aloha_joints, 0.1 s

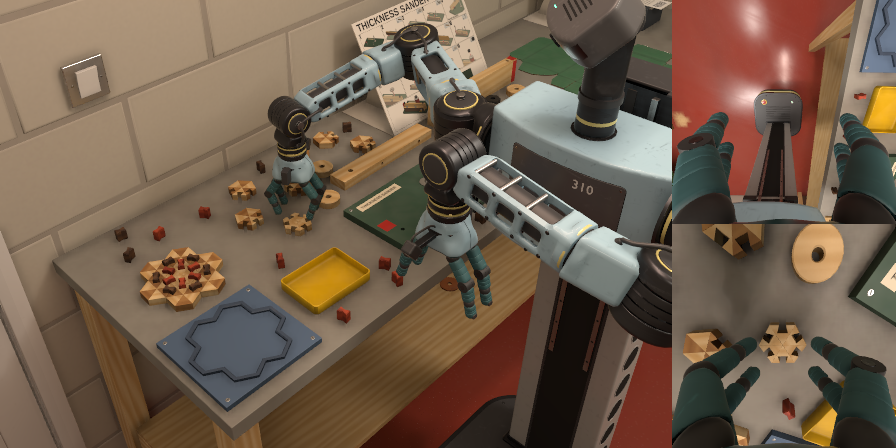R joints 84 129 -97 118 -92 78 50, 205 -553 57, 0 0 -100, -48 88 0, 55, tips 19 -36 131, 19 36 131, -19 36 131, -19 -36 131. L joints 105 9 -80 99 -73 99 3, 344 -51 245, 0 0 -100, 0 -100 0, 112, tips 19 66 131, 19 -66 131, -19 -66 131, -19 66 131. Torso joints 682. Base. Camera 1018 439 1001, -54 -58 -61, -71 70 -3
[1.841, 0.155, -1.396, 1.735, -1.267, 1.734, 0.058, 1.00, 0.019, 0.066, 0.131, 0.019, -0.066, 0.131, -0.019, -0.066, 0.131, -0.019, 0.066, 0.131, 1.459, 2.259, -1.687, 2.065, -1.606, 1.360, 0.881, 0.49, 0.019, -0.036, 0.131, 0.019, 0.036, 0.131, -0.019, 0.036, 0.131, -0.019, -0.036, 0.131, 0.682, 0.000, 0.000, 0.000]

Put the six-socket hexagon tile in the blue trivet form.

[1.835, 0.156, -1.402, 1.742, -1.273, 1.727, 0.060, 1.00, 0.019, 0.066, 0.131, 0.019, -0.066, 0.131, -0.019, -0.066, 0.131, -0.019, 0.066, 0.131, 1.483, 2.235, -1.793, 2.041, -1.657, 1.287, 0.891, 0.50, 0.019, -0.036, 0.131, 0.019, 0.036, 0.131, -0.019, 0.036, 0.131, -0.019, -0.036, 0.131, 0.686, 0.000, 0.000, 0.000]
